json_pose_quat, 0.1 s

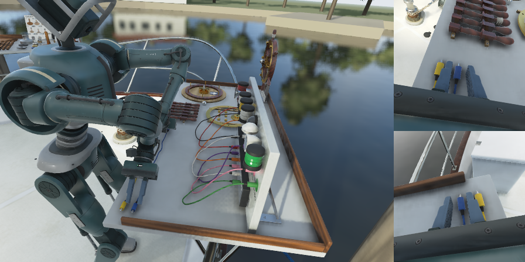R 297 -245 914, 0 -81 -58, -100 0 1, 27. L 302 240 914, 0 81 -59, 100 -1 -1, 27. Base. Camera 516 -734 1494, -6 85 -52, 99 10 6
{"right": {"position": [0.297, -0.245, 0.914], "rotation": [0.324, 0.630, -0.629, 0.320], "gripper": 0.027}, "left": {"position": [0.302, 0.240, 0.914], "rotation": [0.322, -0.635, -0.627, -0.316], "gripper": 0.027}, "base": [0.000, 0.000, 0.000]}

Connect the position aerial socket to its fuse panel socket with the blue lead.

{"right": {"position": [0.298, -0.245, 0.900], "rotation": [0.322, 0.633, -0.626, 0.321]}, "left": {"position": [0.302, 0.240, 0.900], "rotation": [0.321, -0.636, -0.627, -0.316]}}
